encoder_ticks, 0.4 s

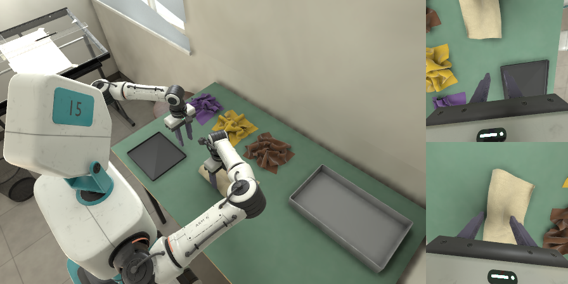R joints 105 15 -113 86 -73 72 -24, 479 -45 44, 0 0 -100, 100 1 0, 76. L joints 101 40 -95 96 98 -91 -33, 481 187 112, 0 0 -100, -100 -1 0, 40. Torso joints 273. Base. Camera 82 -532 1025, 40 52 -76, 74 -67 -7
3243,2214,759,3031,1214,2868,1771,76,3194,2501,969,3145,3165,1011,1668,40,273,0,0,2048

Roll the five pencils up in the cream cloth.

3222,2210,749,3028,1196,2849,1775,76,3194,2501,969,3145,3165,1011,1668,40,273,0,0,2048
